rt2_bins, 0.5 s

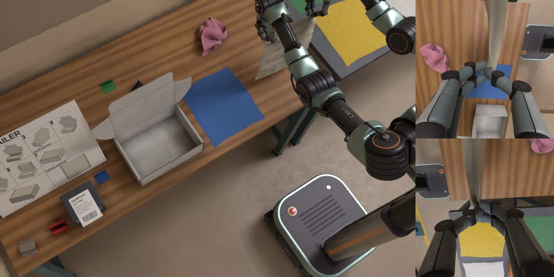R 656 -102 1120, 1 18 -98, 100 0 1, 0, tips 0 -11 144, 12 -1 146, -12 -1 145. L 657 107 1120, 1 -18 -98, -100 0 -1, 0, tips 0 7 145, 12 -5 146, -12 -3 146. Base. Camera 20 865 2476, 28 -25 -93, -54 -84 6

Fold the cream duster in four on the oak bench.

0 131 128 127 128 129 128 255 128 128 128 128 128 128 128 128 128 131 128 126 128 129 128 255 128 128 128 128 128 128 128 128 128 180 128 128
